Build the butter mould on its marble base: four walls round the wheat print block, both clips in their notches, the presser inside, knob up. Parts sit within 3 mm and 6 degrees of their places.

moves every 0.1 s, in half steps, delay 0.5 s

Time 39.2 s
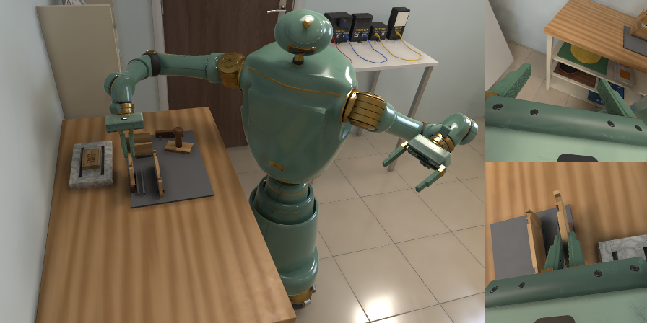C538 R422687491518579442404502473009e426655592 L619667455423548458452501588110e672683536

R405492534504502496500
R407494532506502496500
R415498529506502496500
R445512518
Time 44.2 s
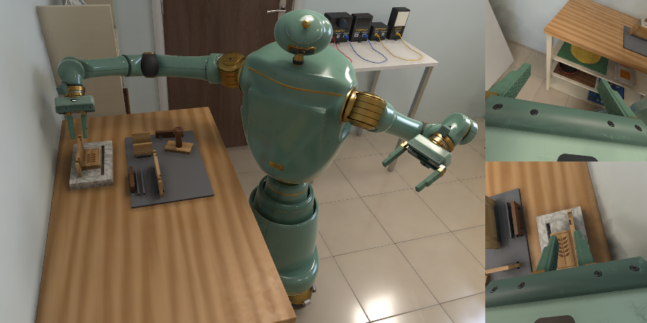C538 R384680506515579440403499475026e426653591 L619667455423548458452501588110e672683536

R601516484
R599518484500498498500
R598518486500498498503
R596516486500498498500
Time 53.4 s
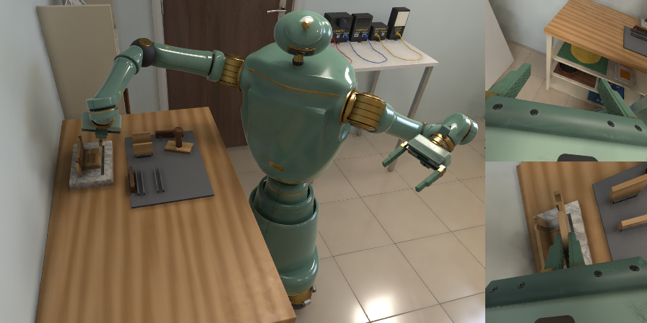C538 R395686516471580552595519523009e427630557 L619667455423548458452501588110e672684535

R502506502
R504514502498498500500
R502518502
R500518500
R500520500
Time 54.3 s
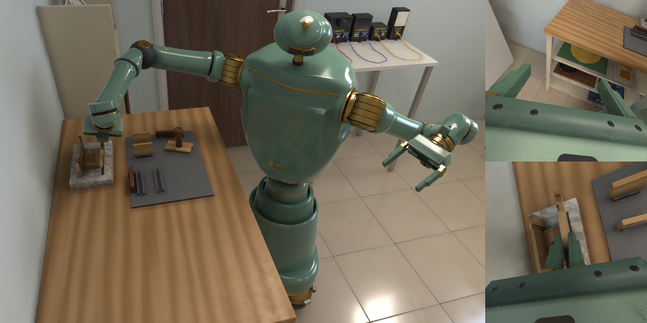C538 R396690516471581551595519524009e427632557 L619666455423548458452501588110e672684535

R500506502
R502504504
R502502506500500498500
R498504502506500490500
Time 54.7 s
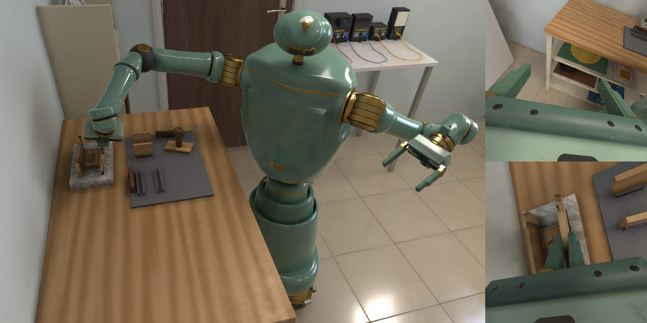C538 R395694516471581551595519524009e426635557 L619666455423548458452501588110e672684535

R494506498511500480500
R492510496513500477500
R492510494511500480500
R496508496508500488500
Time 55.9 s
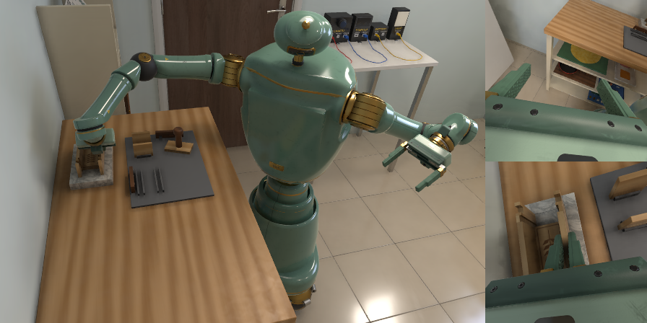C538 R393699515485579559597500525009e429638547 L619667455423548458452501588110e672684535

hold
R500498502
R500496502
R500478502
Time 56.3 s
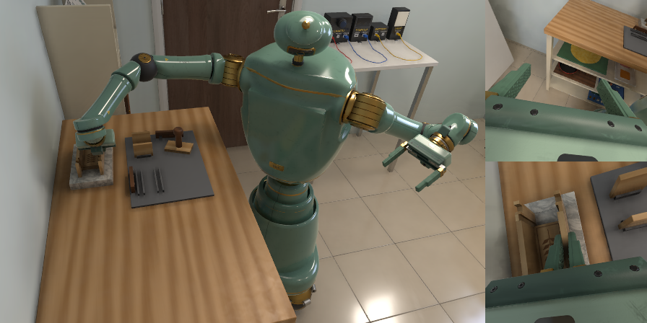C538 R393699515485579559597500525009e429638547 L619667455423548458452501588110e672684535

R500458500
R500438500
R500430500
R500442502500500500500
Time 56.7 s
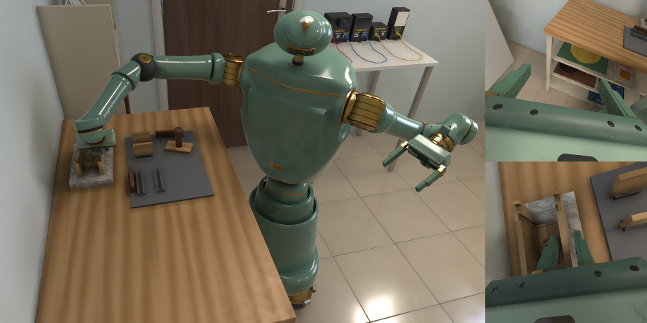C538 R393699515485579559597500525026e429638547 L619667455423548458452501588110e672684535

R500458502
R500474500
R502484500
hold
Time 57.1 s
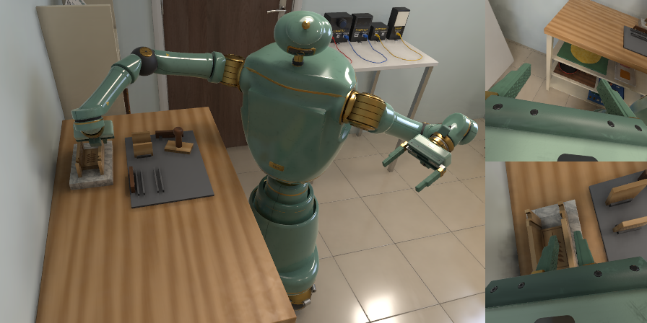C538 R393689515485579559597500525026e429633547 L619667455423548458452501588110e672684535

hold
hold
B501503498
R500498500 B504511492
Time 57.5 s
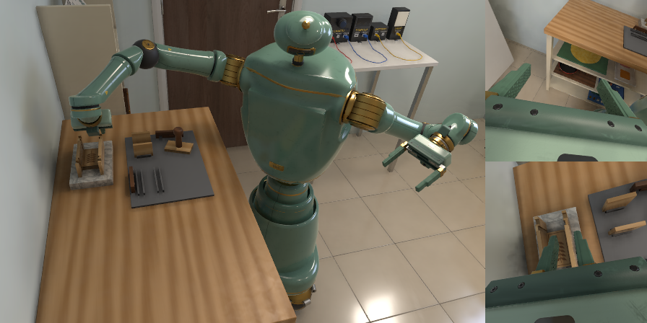C538 R393681515485579559597500525026e431627548 L619667455423548458452501588110e672684535

B508523483
B511534475
B515544467
R502498500 B518551462
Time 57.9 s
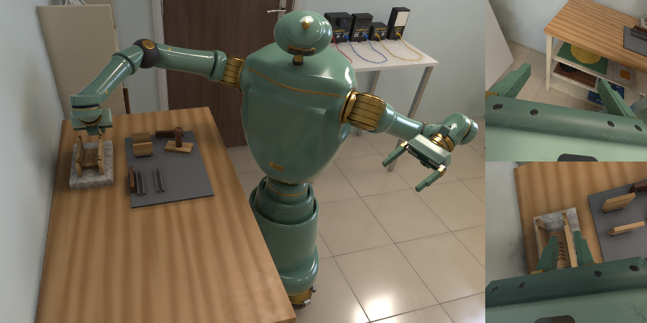C538 R393681515485579559597500525026e431626548 L619666455423548458452501588110e672684535

B521557457
B522560455
B522561454
B521558457
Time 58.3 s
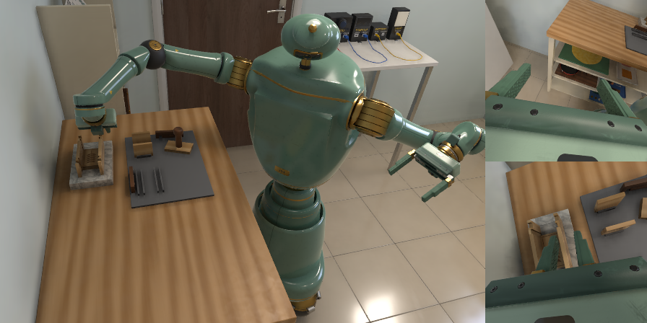C538 R399681516488579560598500520026e437626547 L621667443421548462457501590110e677684523

B519554460
B517547465
B513538472
B509527480
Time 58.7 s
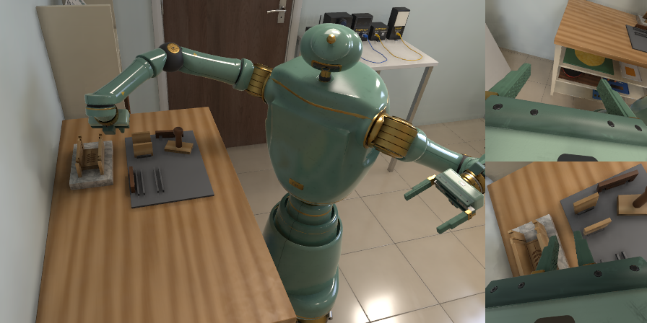C538 R410681517496579561600500507026e451626543 L621667416417548473469501595110e687684490

B505515489
hold
hold
hold
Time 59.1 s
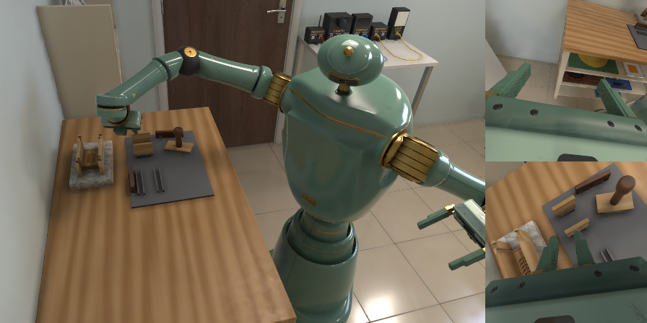C538 R421681517503579561600500495026e465626538 L619667392414548482480501598110e693684457

hold
hold
hold
hold
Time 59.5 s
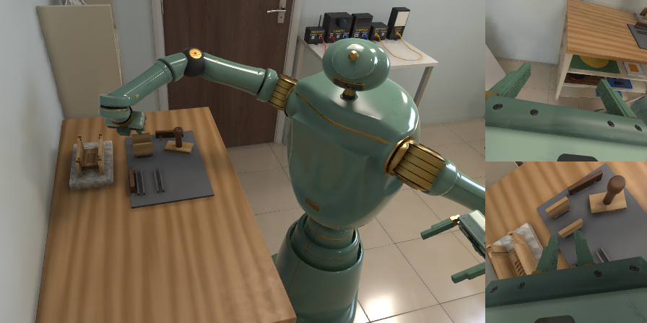C538 R423681517504579561600500493026e470626536 L617666387414548485483501599110e694684446

R500500506500492500500
R500502512500482500500
R501502518500472500500
R501504522500466500500
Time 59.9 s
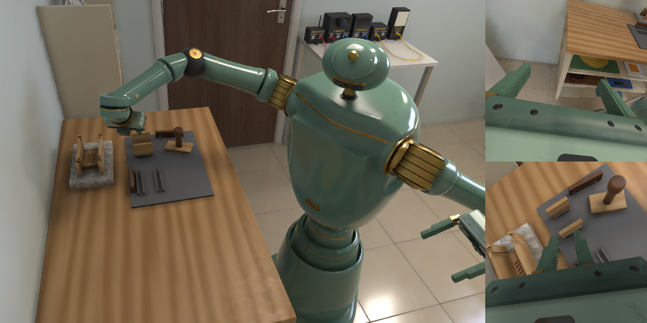C538 R423681517504579561600500493026e470626536 L618667387414548485483501599110e694684446

R501504524502464500500
R501504524502464500503
R499504522500464500500
R499504522500464500500
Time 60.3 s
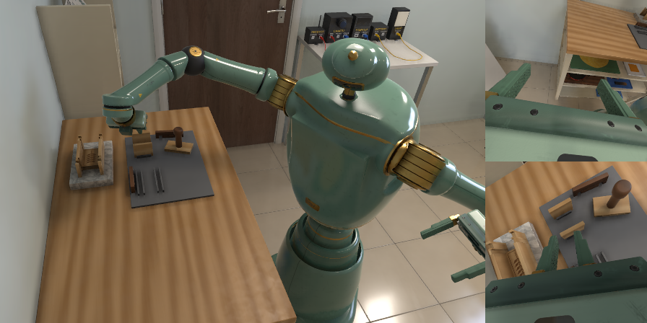C538 R423681519499579561600500502026e470626538 L618667387414548485483501599110e694684446

R501504522500464500500
R501504522502464500500
R501504520502464500500
R501504520500464500500
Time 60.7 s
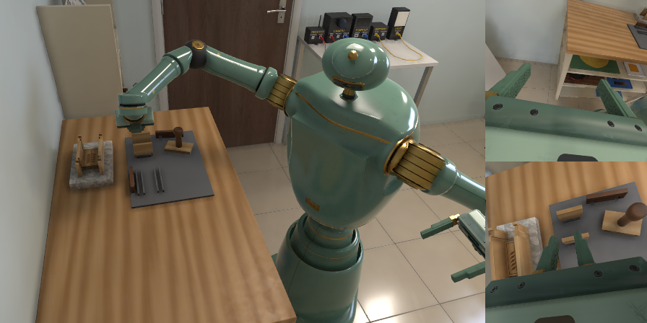C538 R423682523482579559596500528030e471626549 L618667387414548485483501599110e694684446

R501504522500464500500
R501506520500464500503
R501506518500464500500
R503504518500464502500e526546561
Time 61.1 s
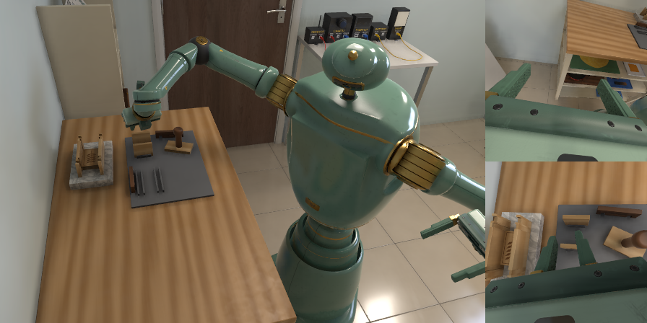C538 R423683528467578553584500554029e473627561 L618667387414548485483501599110e694684446

R503504520500464502500e528556559
R503506520502464500500e530554553
R501504518502468500500e530544543
R502504510500472500500e527540535
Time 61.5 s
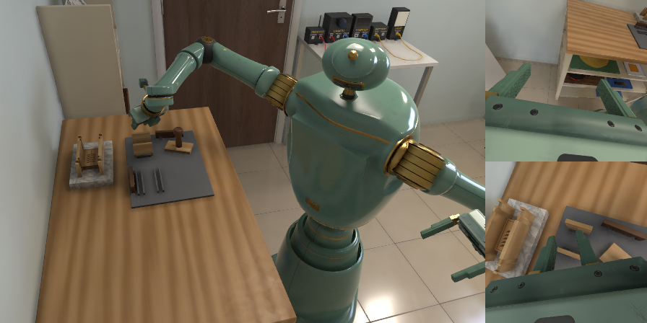C538 R423685532454578541567500574032e477631573 L618666387414548485483501599110e694684446

R502504508500474500500e527536531
R503504514500472502500e533538537
R505504520500468502503e544534540 Le502496502
R507504520500464502500
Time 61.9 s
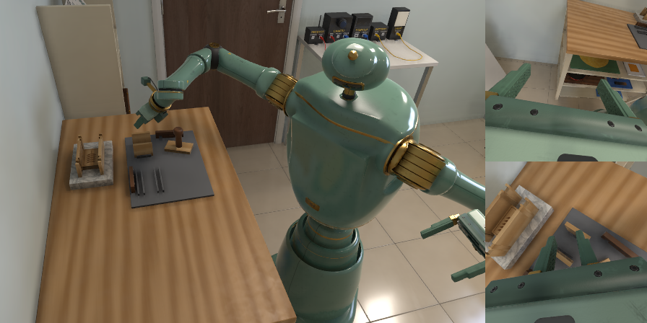C538 R423686536444578528544500590032e483642585 L618666387414548485483501599110e694684446

R505504520500464502500
R503502516500464502500
R505506518500464500500
R507506518500464500500
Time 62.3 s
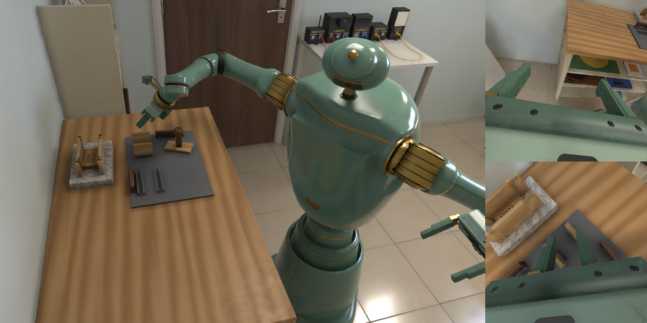C538 R424687538439577515525500597032e490650593 L618666387414548485483501599110e694683446

R507506516500466500500
R504514512500474500500
R502520506498484500500
R502520504
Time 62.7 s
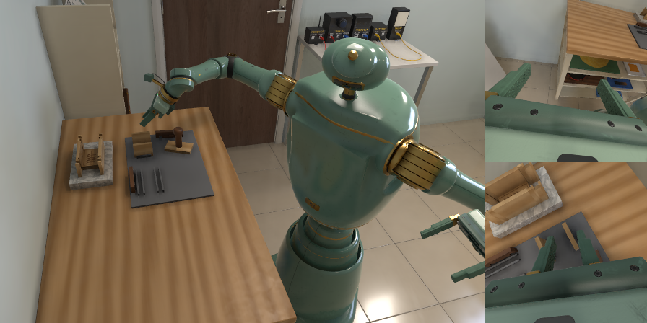C538 R425688543436577499498500600035e500657601 L618666387414548485483501599110e694683446

R500514502500498500500e504510500
R500508500
hold
hold
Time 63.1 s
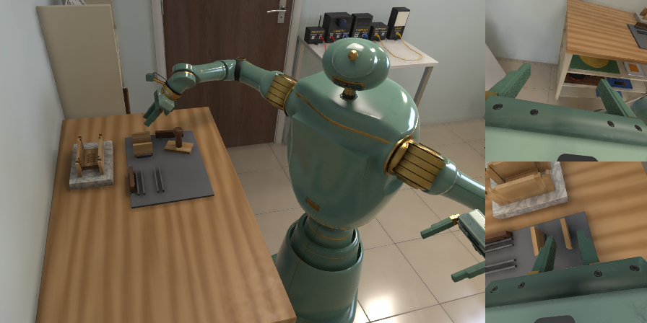C538 R426690546438577485476500597035e508662605 L618666387414548485483501599110e694683446

hold
R490518492
R477538487500498500500
R473544487
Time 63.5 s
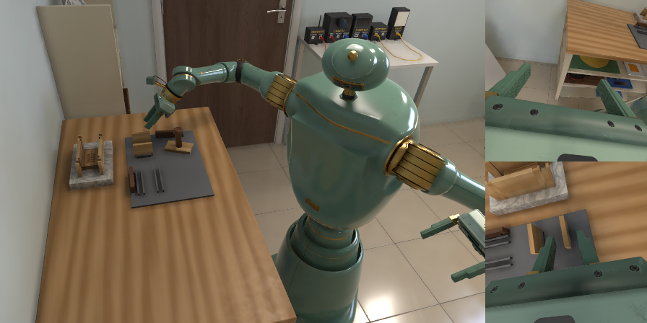C538 R426693546438577483474500597035e510664605 L618666387414548485483501599110e694683446

R480536493
R486526497
R492514496
R496506498e496488500
Re498492500
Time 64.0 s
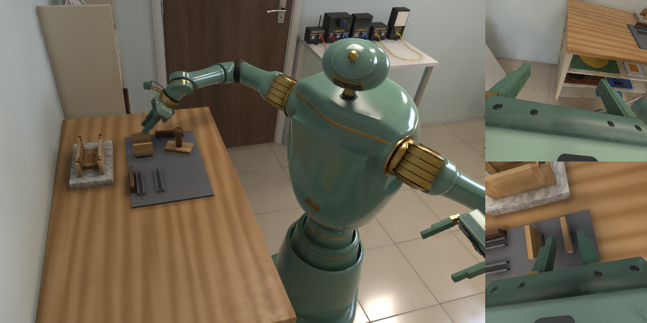C538 R423698544438577483473500596035e508663604 L618667387414548485483501599110e694683446

hold
R500498500500500500465
hold
hold
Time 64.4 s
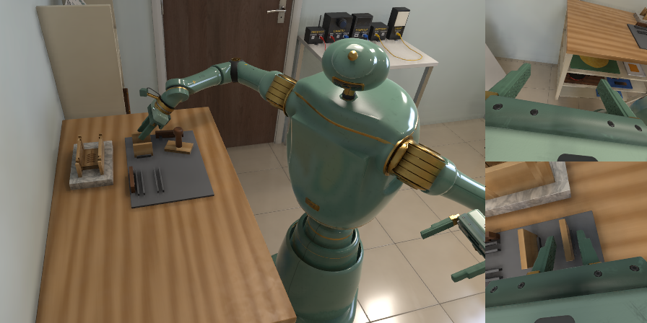C538 R420703543438577483473500596035e505662603 L618666387414548485483501599110e694683446

hold
hold
hold
R502482500
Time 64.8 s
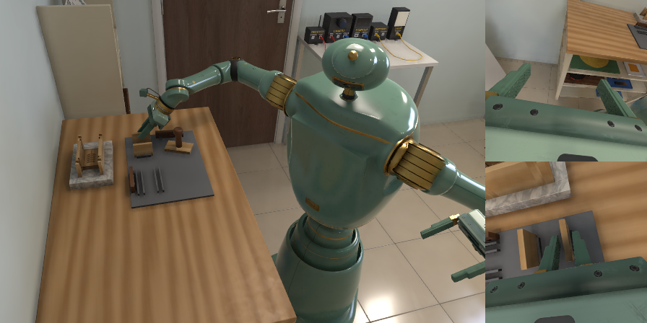C538 R420703543438577483473500596009e505661603 L618667387414548485483501599110e694683446

R502464500
R502462500
R500468500
R498478500
R500486500
hold
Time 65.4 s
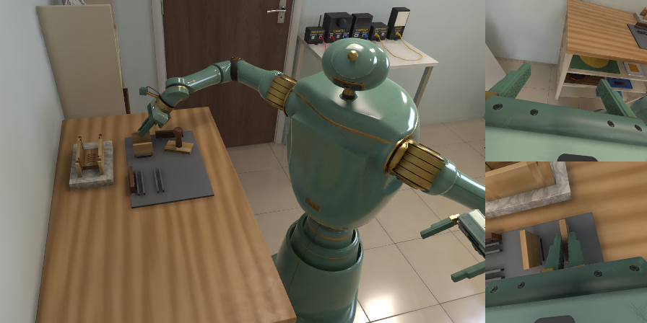C538 R420701543438577483473500596009e505661603 L618666387414548485483501599110e694683446

R500498502
hold
hold
R492480494498500498500
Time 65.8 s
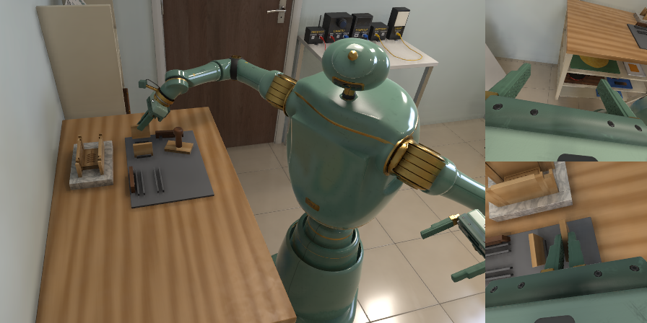C538 R420695543438577483473500596009e505660603 L618667387414548485483501599110e694683446

R478462489
R451458478496500496500
R427460467492502494500
R414460461490502492500
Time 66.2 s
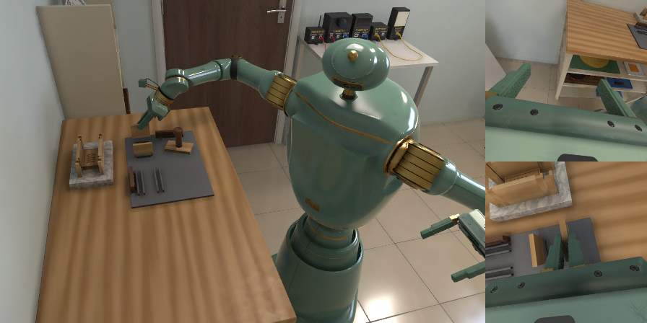C538 R420694543438577483473500596009e505660603 L618666387414548485483501599110e694683446

R416460461490502492500
R416458461490502494500
R414458461490502494500e443448428
R419466463490502494500e449452420
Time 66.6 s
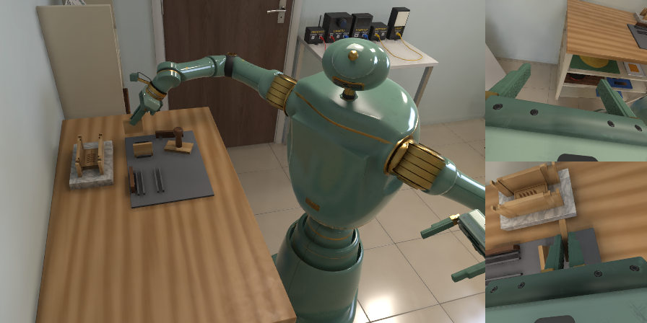C538 R412687539440578481473504596009e499656600 L618666387414548485483501599110e694683446

R425478465490502496500e455464420
R451506478e470488449
R480528493e489506482
R496526502498500500500e498508500
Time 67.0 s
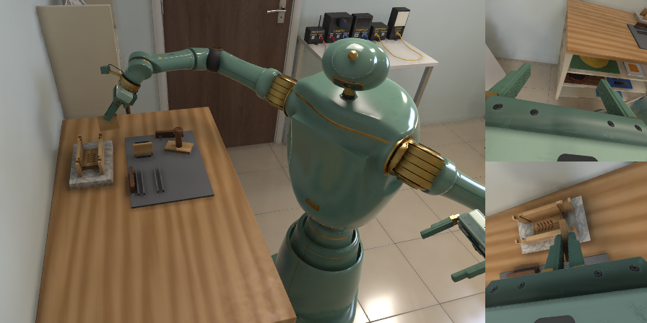C538 R394679531445580475475513596009e485645587 L618666387414548485483501599110e694683446

R500516502e500502500
R500508500
hold
hold
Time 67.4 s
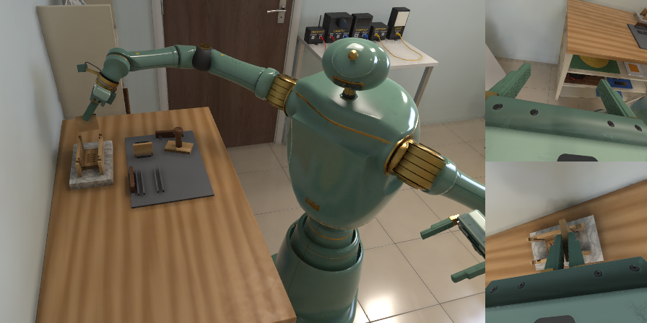C538 R381677525447580472477518595009e476638572 L618667387414548485483501599110e694683446

hold
hold
R500508502
R500518504498502502500
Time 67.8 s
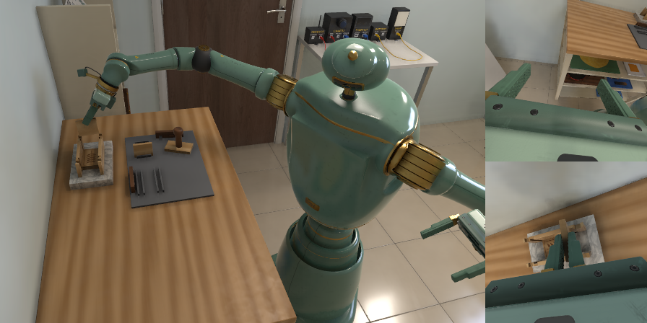C538 R381680525447580471477519595009e475639572 L618667387414548485483501599110e694683446

R500518504
R498512502
R498508500
R500508498
R498504498
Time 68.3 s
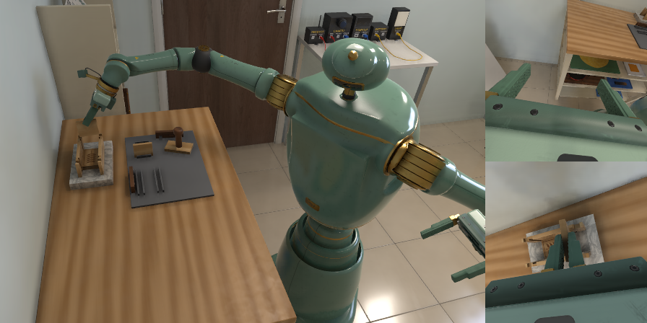C538 R381683525447579471477520595009e475640572 L618667387414548485483501599110e694683446

R498502500500500502500
R498504500498500508500
R502506502496500512500
R504506506
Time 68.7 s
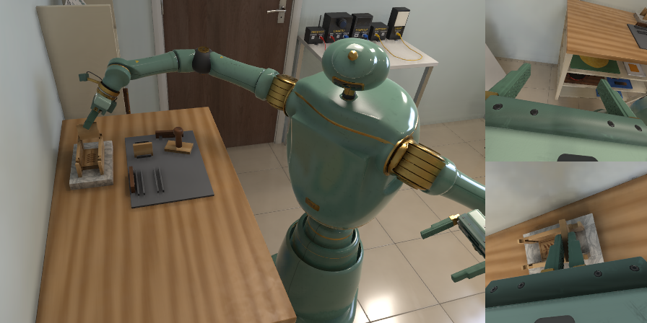C538 R380685525446579471477520595009e475640572 L618667387414548485483501599110e694683446

R502506506502500502500
R502504500512500504500
R504504496522500505500
R504506494524500507500
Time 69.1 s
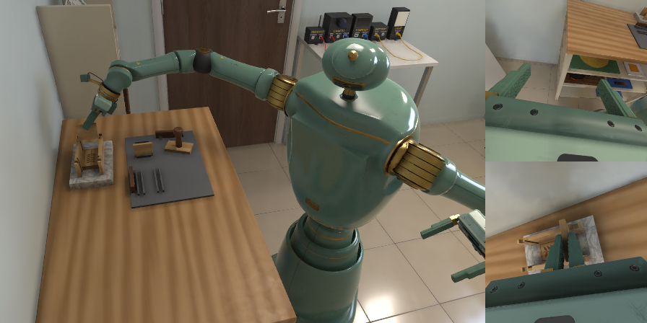C538 R380685525442576470477520595009e476641573 L618667387414548485483501599110e694683446

R502506494522500505500
R500502496514500503500
R500500498
hold
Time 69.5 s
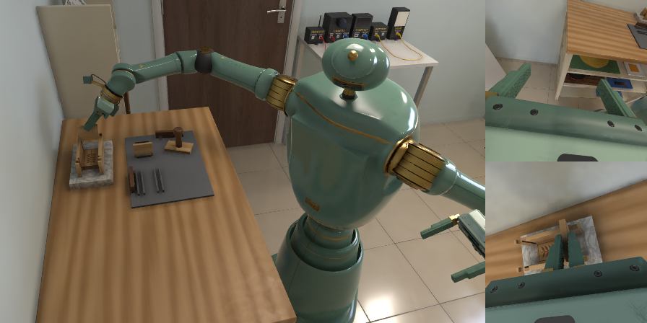C538 R381686525440575473475514596009e477642575 L618667387414548485483501599110e694683446

hold
R502514502
R502530500
R500534500
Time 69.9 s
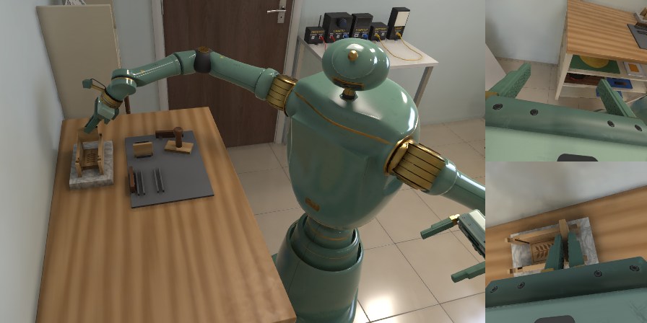C538 R381687524438576483475501597009e476641573 L618667387414548485483501599110e694683446

R500532500
R500528500
R500524500
R500518500
R502514500
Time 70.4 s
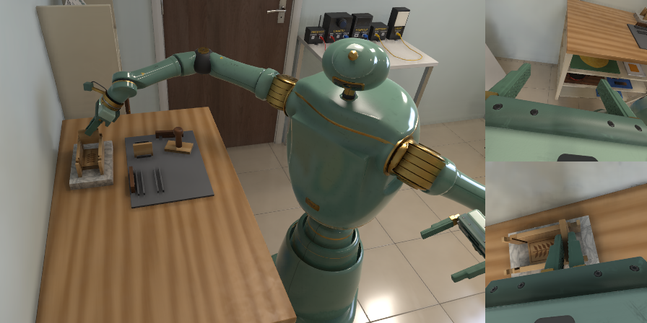C538 R381691524438576483475501597009e475642573 L618667387414548485483501599110e694683446

R502508500
hold
hold
R500504500500500498517
